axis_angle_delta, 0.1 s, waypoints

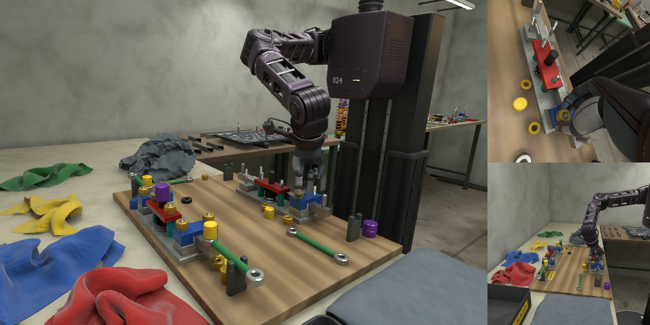R 389 98 90, 17 12 -98, -79 -58 -21, 18, tips 13 23 105, 21 53 106, 5 53 106, -8 34 55, -18 33 50. Base. Camera 879 545 319, -58 -78 -25, -81 59 3

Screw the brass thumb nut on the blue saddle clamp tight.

position: 0.0 0.0 0.0; rotation: 0.01 0.00 -1.00 32.6; gripper: 0.1; thumb: 0.1 1.6 -0.5; index: -0.1 -0.5 -0.2; middle: 0.0 -0.4 -0.3; ring: 0.0 0.0 -0.2; little: -0.1 0.1 -0.1
base: 0.0 0.0 0.0
